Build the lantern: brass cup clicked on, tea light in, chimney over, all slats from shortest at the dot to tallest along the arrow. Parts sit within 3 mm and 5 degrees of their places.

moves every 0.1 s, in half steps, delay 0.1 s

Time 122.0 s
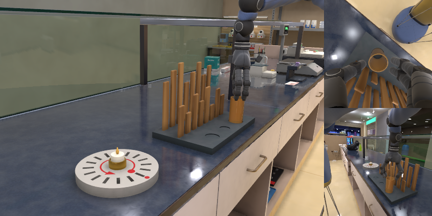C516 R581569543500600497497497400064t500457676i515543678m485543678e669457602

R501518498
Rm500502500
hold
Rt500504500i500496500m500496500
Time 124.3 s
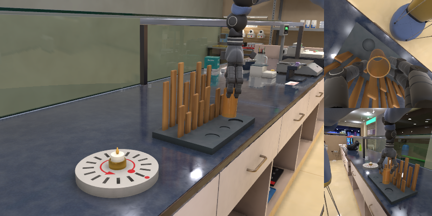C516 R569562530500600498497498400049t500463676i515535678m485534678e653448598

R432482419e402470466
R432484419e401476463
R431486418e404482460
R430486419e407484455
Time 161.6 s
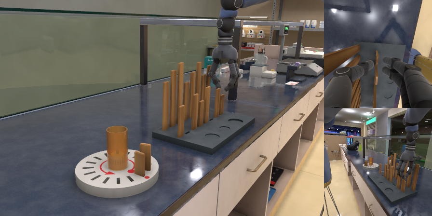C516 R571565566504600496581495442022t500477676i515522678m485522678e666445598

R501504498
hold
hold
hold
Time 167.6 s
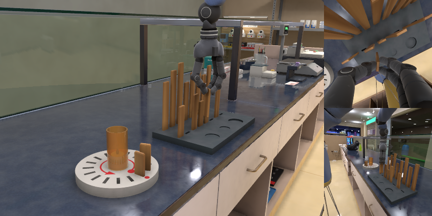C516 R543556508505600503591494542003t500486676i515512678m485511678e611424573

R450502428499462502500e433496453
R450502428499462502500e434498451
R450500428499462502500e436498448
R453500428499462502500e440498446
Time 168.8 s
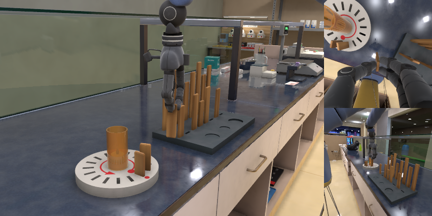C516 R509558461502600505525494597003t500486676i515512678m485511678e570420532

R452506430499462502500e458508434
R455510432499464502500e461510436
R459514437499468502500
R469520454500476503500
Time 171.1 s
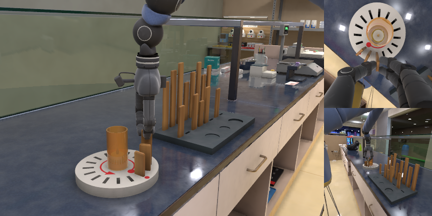C516 R492571439499600505483495598003t500486676i515512678m485511678e553427509

R500508497
R500508497501500498500
R500508497
R500506497
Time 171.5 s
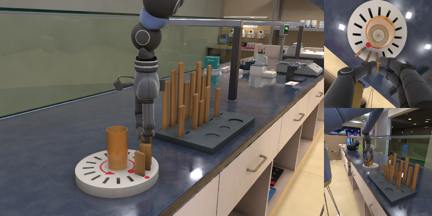C516 R492573439501600505483495598003t500486676i515512678m485511678e552429508

R501506498
R501504498
hold
hold
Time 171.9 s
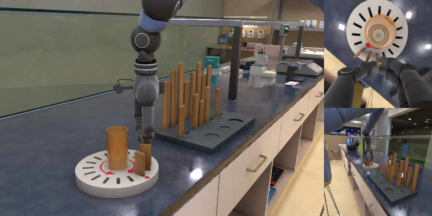C516 R492574439501600505483495598004t500486676i515512678m485512678e551430508

Rt500507497i500495498m500494498
Rt500502499i500498499m500498499
Rt500499500i500501500m500501500
Rt500498500i500502500m500502500
Rt500497500i500503500m500503500
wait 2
Ri500502500m500503500
R501496498i500502500
R501482498
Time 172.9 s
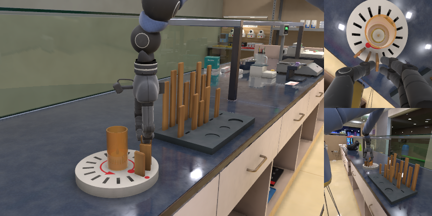C516 R492574439501600505483495598011t500482676i515515678m485515678e551430508

R503466500t500495500i500505500m500505500
R507452505500506500500
R511448515500514500500
R518460530500524500500
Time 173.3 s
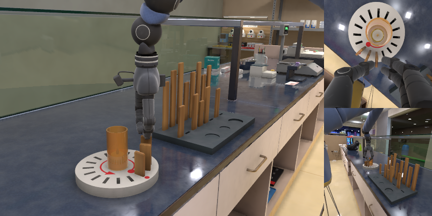C516 R493568440500600505485495599018t500479676i515519678m485520678e554426509

R526474543500532497500e523492543
R528482547500536497500
R528486547500538500500
R530488545500538500500
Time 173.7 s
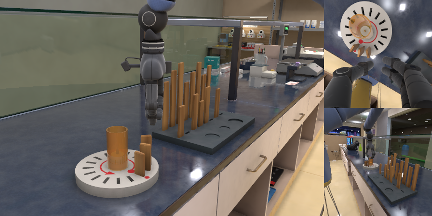C516 R498561449502600504508495600021t500477676i515521678m485521678e560423519

R530488545501538498500
R530488545501538498500
R527488546501536498500
R528490547500536500500e530502545
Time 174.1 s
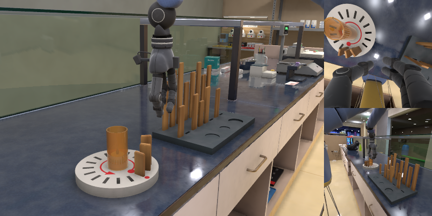C516 R504559460503600504537496593021t500477676i515521678m485521678e566424531

R530490545500538500500
R530490545501538498500
R527490546501536498500
R528490547501536498500
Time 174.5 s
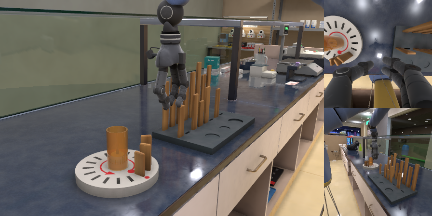C516 R510557470504600503562496578021t500477676i515521678m485521678e574424542

R530490545502536501500
R530490545502538501500
R528490547501538498500e539504542
R528490547501536498500
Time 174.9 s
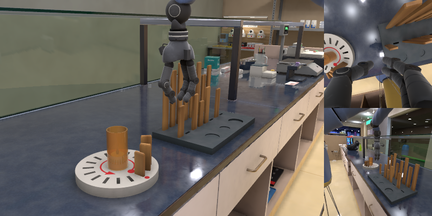C516 R517556481504600502582496557021t500477676i515521678m485521678e582426553

R528490544501536498500
R528490544500538500500
R528490547500538500500
R528492547501536498500e542506537
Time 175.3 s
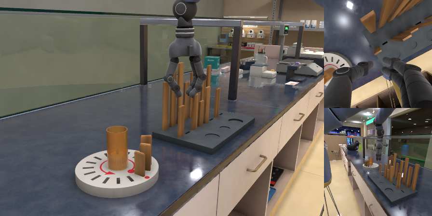C516 R523554492504600500595496532021t500477676i515521678m485521678e592427563

R530492545501536498500
R528490544503536500500
R528492544503536500500
R528494544501538498500
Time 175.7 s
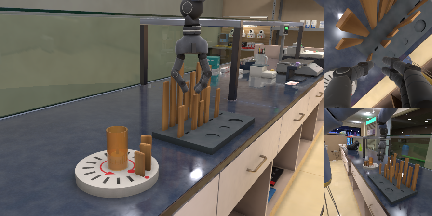C516 R529552503505600500600495504021t500477676i515521678m485521678e603428571

R527498546500538500500e546514535
R527504546500536500500e544514531
R526508543501536498500
R525514542501538498500
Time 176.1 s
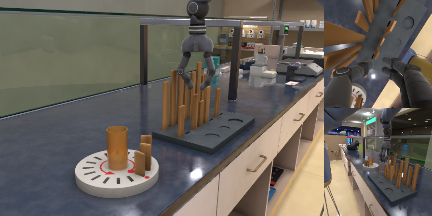C516 R535552514504600498597495475021t500477676i515521678m485521678e613431579

R523522540500536500500
R522530538500534500500
R518532530500530500500
R510530517501518498500
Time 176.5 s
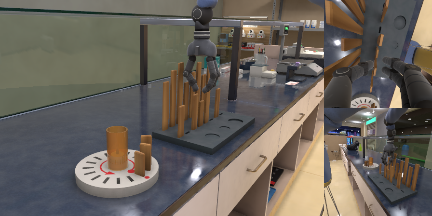C516 R541558523504600497586495449021t500477676i515521678m485521678e621438586

R504522505
R500508497502500501500e499504502
R501500496
hold
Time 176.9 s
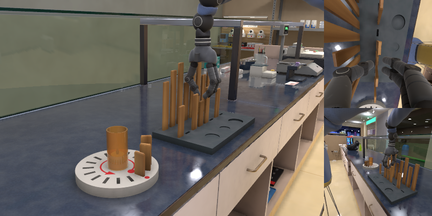C516 R542563526504600497581495442021t500477676i515521678m485521678e622441588

hold
hold
hold
hold
R500510497t500501500i500499500m500499500
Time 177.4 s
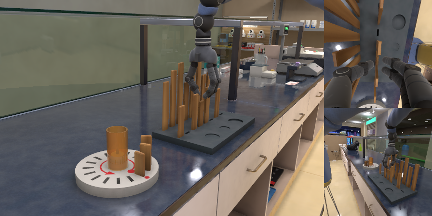C516 R542563526504600497581495442021t500477676i515521678m485521678e622441588

R500522497t500504499i500497499m500496499
R501528498t500500501i500499500m500499500
R501528498t500503499i500497499m500497499
R501522498t500501501i500499501m500499501
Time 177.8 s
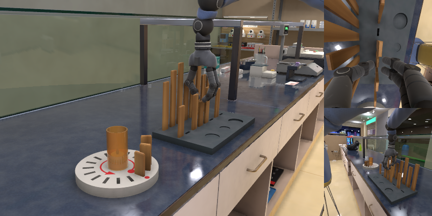C516 R542568526504600497581495442018t500479676i515519677m485519678e620443588

R500512497t500503499i500499500m500498500
R500504497t500501501i500500501m500500501
Rt500503499i500497499m500497499
Rt500499500i500501500m500500501
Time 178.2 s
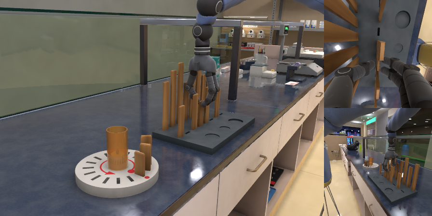C516 R542571526504600497581495442015t500481676i515518678m485518678e619446589

Rt500503500i500496500m500496500
Rt500503501m500496501
Rm500494500
Rt500504500i500495500m500494499
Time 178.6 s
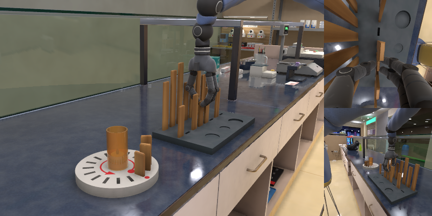C516 R542571526504600497582495442009t500484676i515515678m485514679e619446589

Rt500505500i500495500m500494499
Rt500501500m500499499
Rt500502499i500499499m500497499
Rt500507497i500496498m500494498
Rt500512495i500493497m500491497
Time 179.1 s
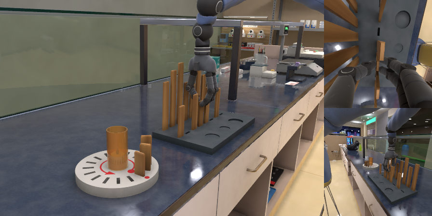C516 R542571526504600497582495442005t500485677i515512678m485512678e619446589

Rt500512495i500492497m500490496
R502496497t500512495i500491497m500490496
R502486497
R501474496e508486496
R501458496m500490496e512478494
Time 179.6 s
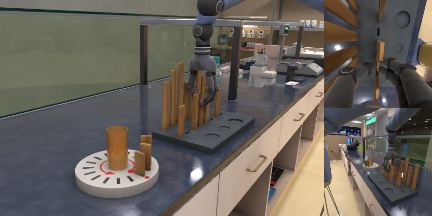C516 R542570526504600497582495442003t500486677i515512678m485511678e620445589

R504446491500502500500e516474494
R509442472500504500500
R510446451501506498500
R498456430501510498500
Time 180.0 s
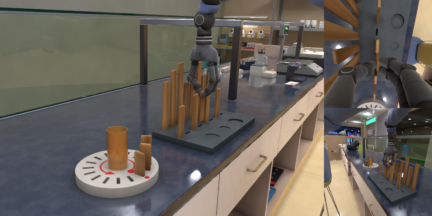C516 R543560523503600497581495441003t500486677i515512678m485511678e623439587

R480468417498512499500e453482470
R463484410498512499500e433484460
R448494410500512500500e418492453
R441500410500512500500e415498450
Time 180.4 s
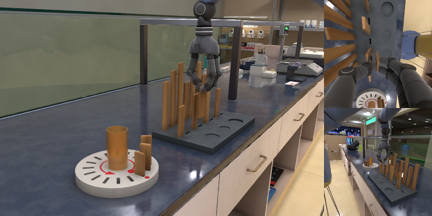C516 R539553507504600497575495434003t500486677i515512678m485511678e611433579

R438502410497512500500e416504449
R437502415499512502500
R436504417499510502500
R435504415499510502500
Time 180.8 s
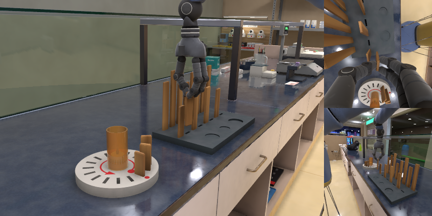C516 R524554488504600497569495428003t500486677i515512678m485511678e591432566

R434504417500512500500e427508437
R434504420500512500500e429508434
R434504417499512502500e433516436
R435506418499512502500e435520435
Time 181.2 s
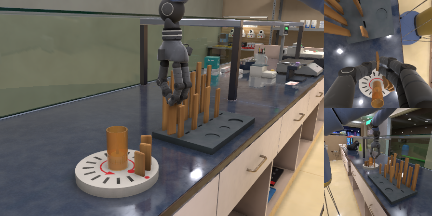C516 R509555469504600496562495422003t500486677i515512678m485511678e574434551

R436506421500510503500e439520433
R442508430500510503500e447518439
R454512441499508502500e457520450
R468518458499506502500
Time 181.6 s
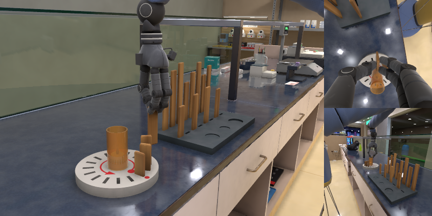C516 R495557453504600496555495417003t500486677i515512678m485511678e560437535

R479524473
R491522489
R499516494
R501508498
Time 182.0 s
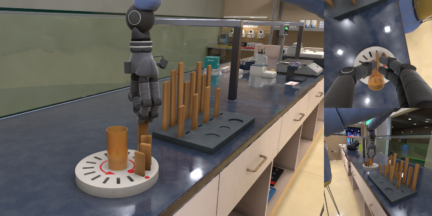C516 R489562446503600496553495415003t500486677i515512678m485511678e554441529

hold
hold
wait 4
R502500497
R503504495500498500500
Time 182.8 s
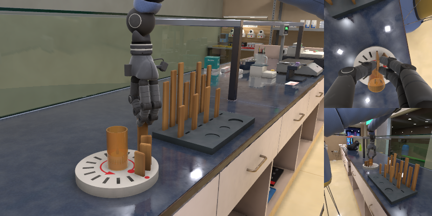C516 R489564446503600496553495415003t500486677i515512678m485511678e554442530

R501508496
R501508496
R502506497
R501506498
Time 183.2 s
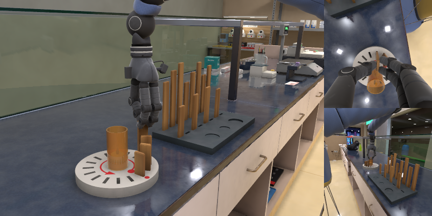C516 R490566446503600495554495416003t500486677i515512678m485511678e553444530

R501508498
R501508498
R501508498499498502500
R501510498
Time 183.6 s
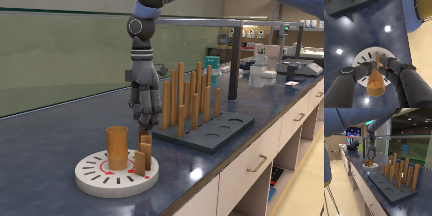C516 R490568446503600495554495416003t500486677i515512678m485511678e553445530

R503510500
R501508498
R501506498
R501504498
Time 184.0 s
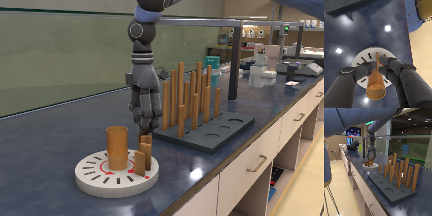C516 R490570447502600495555494416003t500486677i515512678m485511678e553447531

hold
R500500497
hold
R501498498
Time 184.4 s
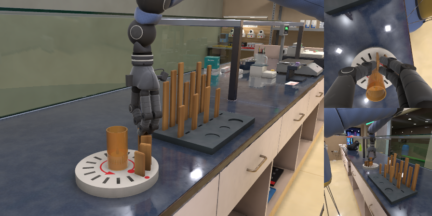C516 R490571447502600495555494416003t500486677i515512678m485511678e552447531

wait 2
Rt500509496i500493497m500493497
Rt500503499i500498499m500498499
Rt500499500i500501500m500501500
Rt500498500i500502500m500502500
Rt500497500i500503500m500503500
Rt500496500i500504500m500504500
hold
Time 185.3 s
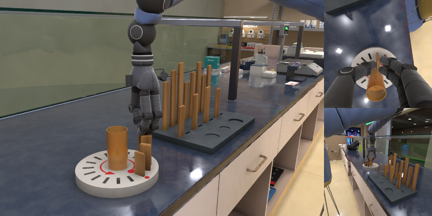C516 R490571447502600495555494416008t500484677i515514678m485514678e553447531

Rt500498500m500503500
R501496496
R501484496
R503470500t500497500i500504500m500504500e509484501
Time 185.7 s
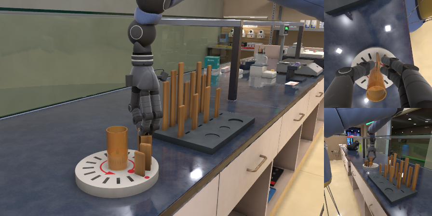C516 R490571447502600495555494416014t500481677i515517678m485517678e553447531

R510456507498498499500t500496500e519472511
R519448518498494499500
R532458545500490500500
R547474569500484500500
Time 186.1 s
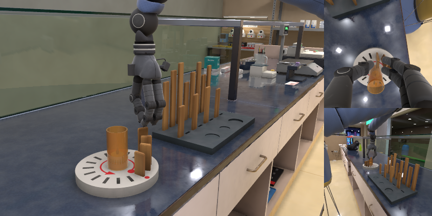C516 R492562449502600494556494418021t500477677i515521678m485521678e557441534

R553486585500482500500e560482568
R555490589503480500500
R556492588504480498500
R554494587504482498500
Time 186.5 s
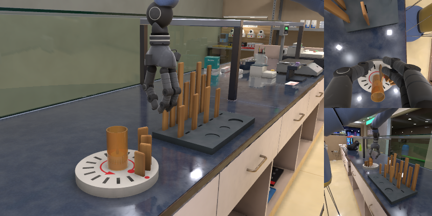C516 R503559467502600495567495426022t500477677i515521678m485521679e570436548

R554494587501482498500e567490561
R554496584501480498500e568490557
R546498574503484500500e557496547
R536502557503488500500e544500538
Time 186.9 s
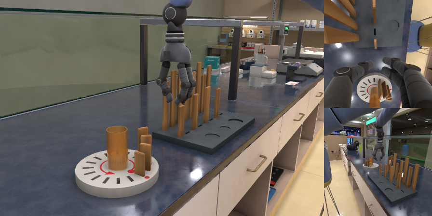C516 R515558487503600496577495437022t500477677i515521678m485521679e586434562

R520506534501492498500e524506524
R510510514501496498500e508508510
R503508502
hold
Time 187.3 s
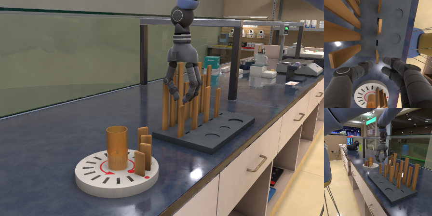C516 R520560496504600497581495442022t500477677i515521678m485521679e592434568

hold
hold
hold
hold
R500510497t500501500i500499500m500499500
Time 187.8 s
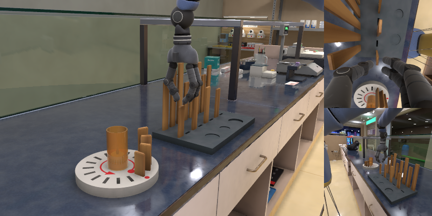C516 R521560496504600497581495442022t500477677i515521678m485521679e592434568

R501522496
R502530497t500504499i500497499m500496499
R501530498t500503500i500497500m500498500
R501522498t500504499i500497499m500496499
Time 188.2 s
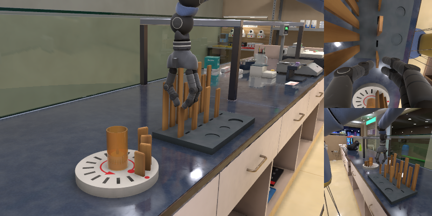C516 R521566496504600497581495442018t500479677i515520678m485519678e590437568

R501512496t500500501i500501500m500499500
Rt500500501i500499500
Rt500499500i500500501m500501500
R501498498t500505499i500497500m500496500
